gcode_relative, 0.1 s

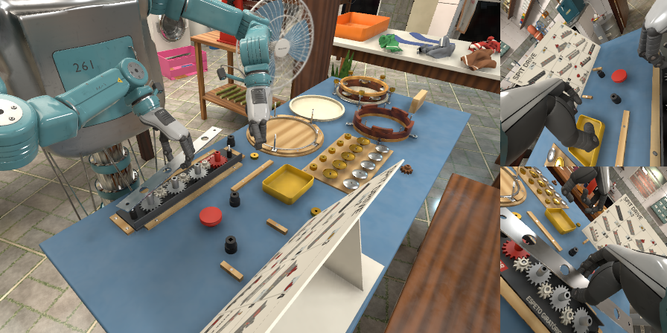R 353 21 109, 1 -3 -100, 99 16 0, 30, tips 14 24 124, 23 68 126, 7 69 125. L 485 166 144, 0 0 -100, -76 65 0, 28, tips 16 -17 107, 16 -77 108, 6 -44 74. Base. Camera 883 -347 560, -50 62 -60, 77 63 1

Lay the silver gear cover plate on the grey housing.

T1 G91 G1 X-2.6 Y7.1 Z-8.8 A0.1 B0.1 C-2.7 S14.8
T2 G91 G1 X0.0 Y0.0 Z0.0 A0.0 B0.0 C0.0 S27.9
